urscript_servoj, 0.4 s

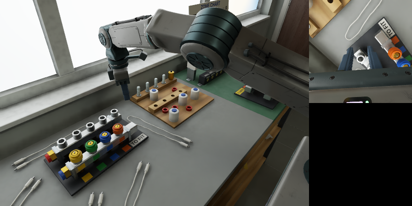R joints -29 64 -43 53 34 78 121, 713 126 161, -7 -9 -99, -82 57 0, 30. Torso joints 556. Base. Camera 188 502 571, 58 -58 -58, -71 -70 0
servoj([-0.5127, 1.1232, -0.7556, 0.9187, 0.5993, 1.3684, 2.1129])
rq_move(185)
set_torso([0.556])
set_base([0.000, 0.000, 0.0000])

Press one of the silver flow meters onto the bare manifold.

servoj([-0.3820, 1.1794, -0.6845, 0.7613, 0.4280, 1.3203, 1.4632])
set_base([0.000, 0.000, 0.0005])
